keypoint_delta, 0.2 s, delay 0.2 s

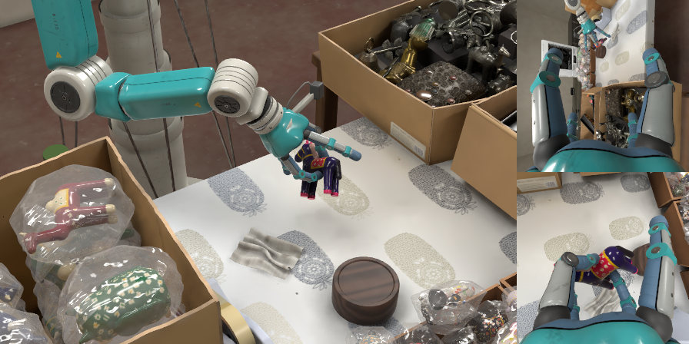R 87 901 1004, 66 75 -1, -34 29 -89, 21, tips 0 -15 121, 80 0 120, 0 20 122, -81 0 120. L 129 716 1463, -8 44 -89, -87 41 28, 126, tips 0 73 123, 73 0 123, 0 -73 123, -73 0 123. Camera 1054, -1 67 74, 100 2 0

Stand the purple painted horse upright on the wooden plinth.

R500509460534459466536467506t500524483i500500500m500463472r496500497 L500500500500500500500500500
